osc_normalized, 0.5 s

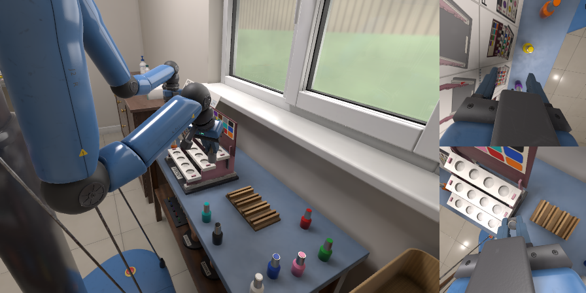R 411 -17 185, 38 32 -87, 64 -77 0, 17. L 448 493 133, 0 -14 -99, -100 0 0, 64. Base. Camera 112 -607 535, 43 78 -46, 88 -47 3

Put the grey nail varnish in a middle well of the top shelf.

[0.284, 0.566, 0.068, 0.002, -0.007, -0.210, 1.00, 0.000, 0.000, 0.000, 0.000, 0.000, 0.000, -0.36, 0.000, 0.000, 0.000]
